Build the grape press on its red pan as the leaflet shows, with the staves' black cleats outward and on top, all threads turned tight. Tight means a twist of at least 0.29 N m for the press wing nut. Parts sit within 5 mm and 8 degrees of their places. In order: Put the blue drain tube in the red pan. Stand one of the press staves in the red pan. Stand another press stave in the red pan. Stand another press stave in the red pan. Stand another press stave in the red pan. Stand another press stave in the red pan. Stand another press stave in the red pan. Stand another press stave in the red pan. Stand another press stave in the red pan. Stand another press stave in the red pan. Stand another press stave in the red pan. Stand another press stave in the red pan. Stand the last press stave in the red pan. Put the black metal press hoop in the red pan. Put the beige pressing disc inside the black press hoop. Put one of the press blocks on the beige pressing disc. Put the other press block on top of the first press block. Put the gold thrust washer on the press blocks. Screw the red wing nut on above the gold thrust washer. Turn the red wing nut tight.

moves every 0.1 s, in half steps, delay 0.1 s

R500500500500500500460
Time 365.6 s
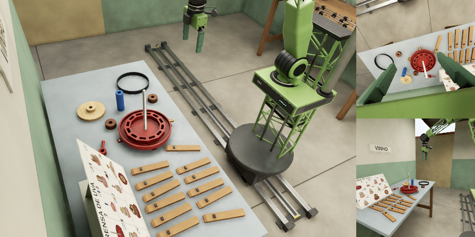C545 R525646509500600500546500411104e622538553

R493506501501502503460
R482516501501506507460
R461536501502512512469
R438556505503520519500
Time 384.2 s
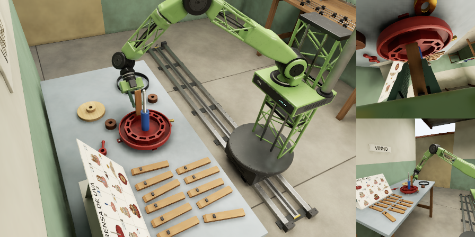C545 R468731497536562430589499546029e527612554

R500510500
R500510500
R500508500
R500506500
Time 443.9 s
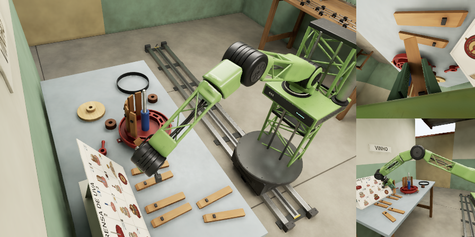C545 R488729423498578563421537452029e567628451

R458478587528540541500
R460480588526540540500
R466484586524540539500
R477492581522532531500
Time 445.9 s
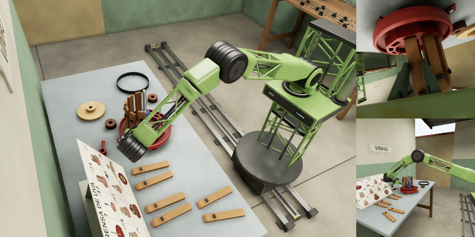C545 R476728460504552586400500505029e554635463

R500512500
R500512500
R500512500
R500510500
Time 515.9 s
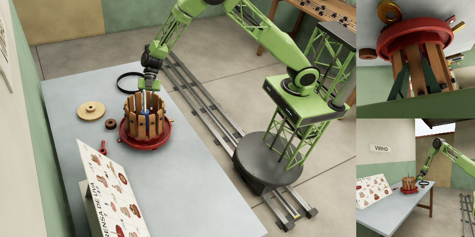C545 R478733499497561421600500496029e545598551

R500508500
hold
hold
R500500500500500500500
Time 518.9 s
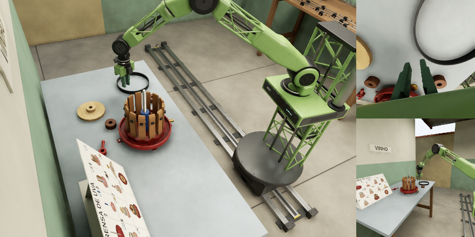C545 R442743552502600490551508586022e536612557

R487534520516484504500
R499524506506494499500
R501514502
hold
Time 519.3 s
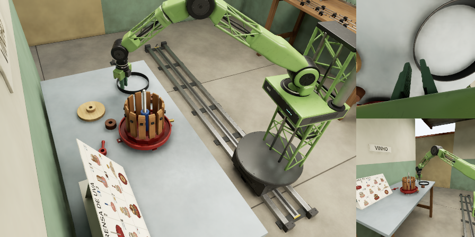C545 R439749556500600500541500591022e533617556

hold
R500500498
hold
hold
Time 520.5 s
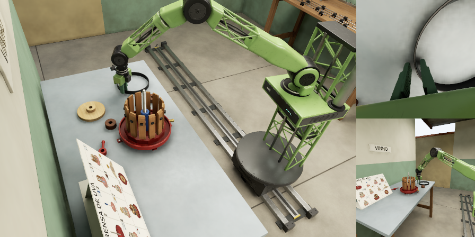C545 R439757556500600500541500591022e530623556

hold
R500500500500500500500
R500500500
hold
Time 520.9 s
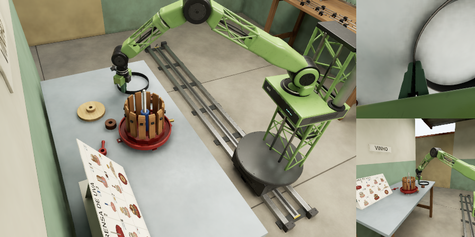C545 R439758556500600500541500591004e530623556

hold
hold
R500486500
R500466500
R499434487500506500500
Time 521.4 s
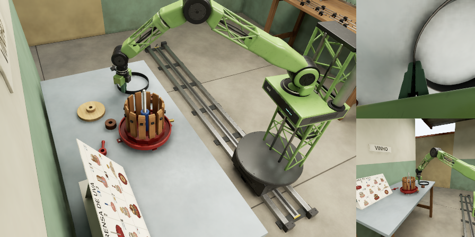C545 R439757556500600500541501591003e530622556

R499408469502514500500
R505400446502524499500
R512402431501532494500
R514408425499536494500
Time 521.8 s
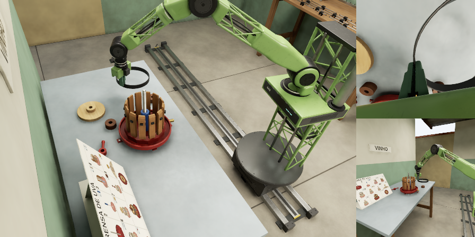C545 R439740549499600499551502586003e536612552

R516410424499536494500
R516408424500534492500
R514410421500534492500
R516408422499536494500
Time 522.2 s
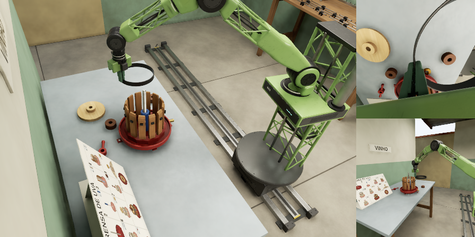C545 R442720532503600497573500569003e542603543

R516408422497536493500
R515412419498536491500
R515416417499536494500
R516422413501536496500
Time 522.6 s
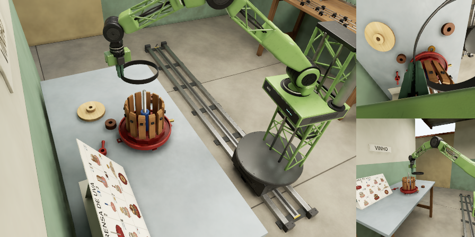C545 R445700515506600494589497546003e548596535

R518430414500538498500
R516448407504540501500
R517462403507542506500
R523498413511536507500
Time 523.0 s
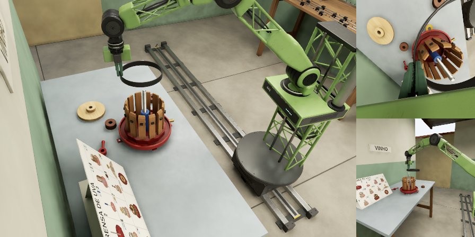C545 R449686496504600494598497517003e555591525

R526544434510528502500
R517576463506516499500
R507582487
R502564499
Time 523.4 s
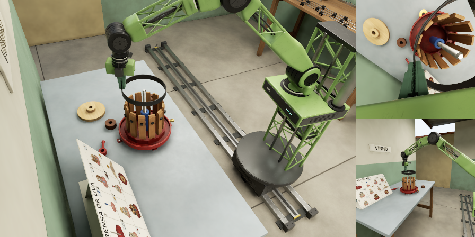C545 R453693481499600500600501495003e557591515

R500540500
R502518500
hold
R502498500
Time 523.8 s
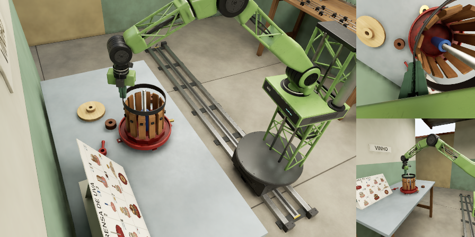C545 R453704481499600500600501496003e555594514

hold
R502498500499500496500
R500502500499500498500
R500506500
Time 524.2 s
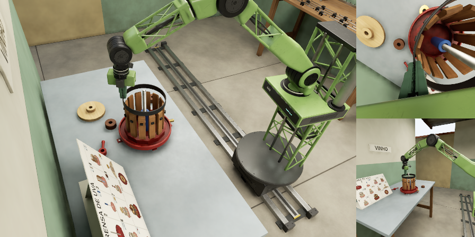C545 R453704481499600500600501496003e555595514

R502508500500500500500
R500508500500500502500
R500508498500500502500
R502508499501500504500
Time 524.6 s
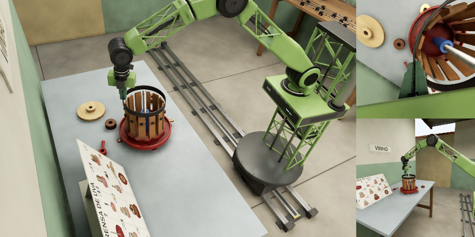C545 R453706481497600500600503496003e555595514

R502508500501500506500
R502506500501500506500
R502508500501500506500
R502508500501500506500
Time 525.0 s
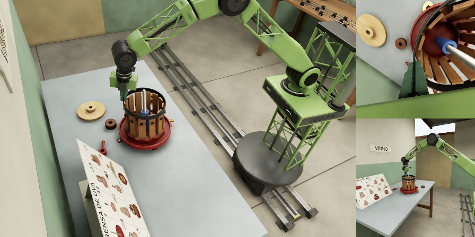C545 R453708481492600500600508495003e556593513

hold
hold
hold
R502498500500500500510
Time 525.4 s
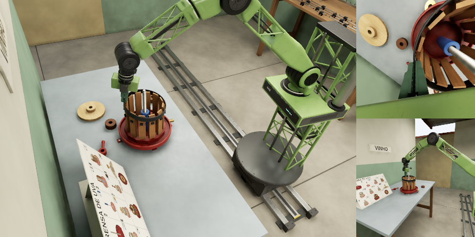C545 R453710481488599501599512496003e557592513

R502498500500500500508
hold
R500500500
hold
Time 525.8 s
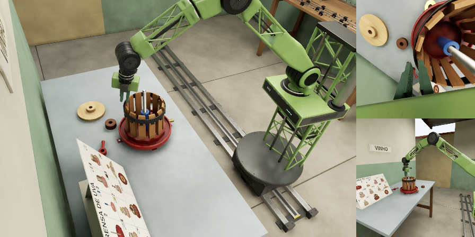C545 R453709481487599501599513496014e558591513

hold
R500498500
R500486500
R500472500
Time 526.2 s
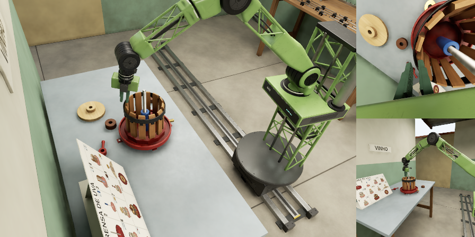C545 R453709481488599501599512496014e558591513

R482458506503496505500
R458452515508490508500
R435478530517482508500
R422516545525474506540
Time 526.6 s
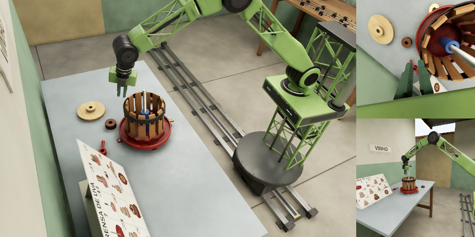C545 R449701482485599503599515499014e558590514

R416548550530470505540
R420560551531468507540
R425564550531468507539
R425566548532470505500
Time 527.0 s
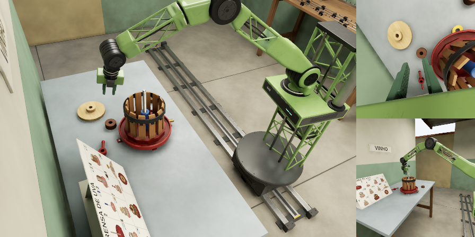C545 R432708493478596519596517524038e548604513

R425568546532470505500
R425568546532470505500
R425568546532470505500
R425568546532470505500
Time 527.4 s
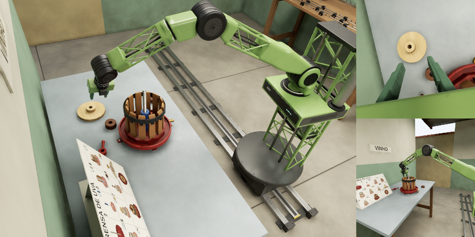C545 R416722503470589534587511548059e537621512

R439566539526474504500
R456562531518482502500
R475550519512490501500
R489536510506494499500
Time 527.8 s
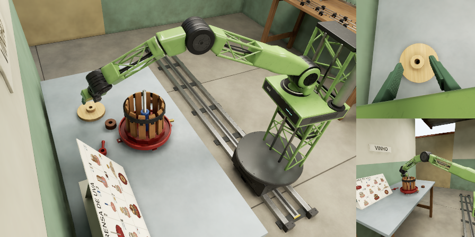C545 R403736511461581544577502564064e529638512

R497518503
hold
hold
hold
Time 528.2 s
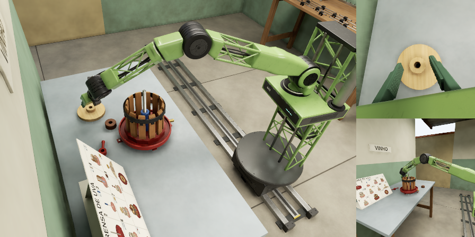C545 R401741513460580545575500566064e528642513

R499516504
R496532507502500500500
R494540507
R495534505
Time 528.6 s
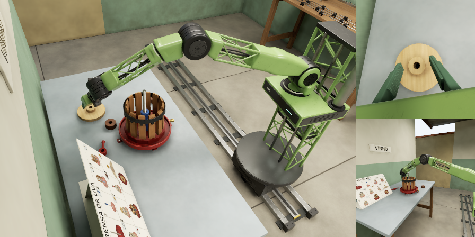C545 R401744514460580545575500566064e527644513

R497526505
R497518503
R500508502
R500504500500500500469
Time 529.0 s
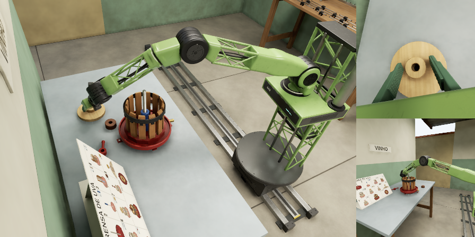C545 R400750514460580545575500566064e525648513

hold
hold
hold
hold
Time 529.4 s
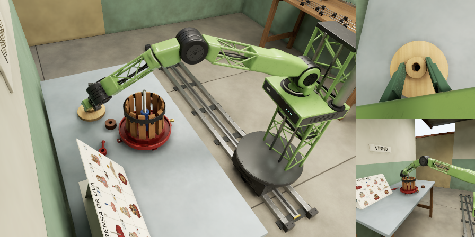C545 R400751514460580545575500566047e525649513

hold
R500496500
R500482500
R502462499
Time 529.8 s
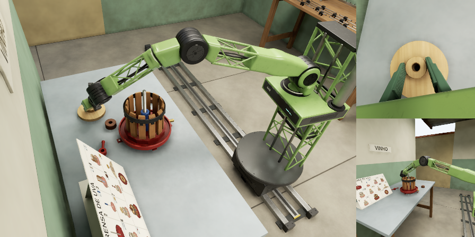C545 R400751514460580545575500566047e525649513

R512432493500498502500
R525408483499496504500
R545396474498496501500
R563402468498494500500
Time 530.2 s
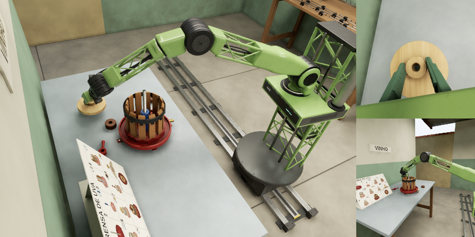C545 R404735512458579544573502568047e529637513

R570406465500492500500
R572404464500492500500
R572406464500492500500
R572408466500492500500
